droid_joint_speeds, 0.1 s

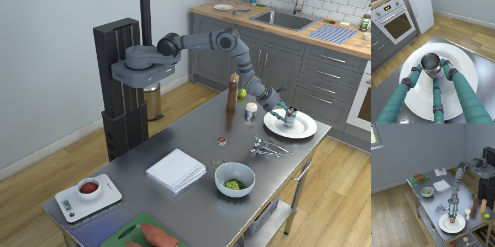R joints -34 14 68 87 123 34 -15, 715 404 78, 48 58 -66, 87 -30 38, 56. Torso joints 918. Base. Camera 1238 -1025 1009, -53 63 -57, 76 65 1

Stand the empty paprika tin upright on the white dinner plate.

[0.01, -0.01, 0.01, -0.02, -0.01, -0.01, 0.02, 0.62, 0.000, 0.000, 0.000, 0.00]
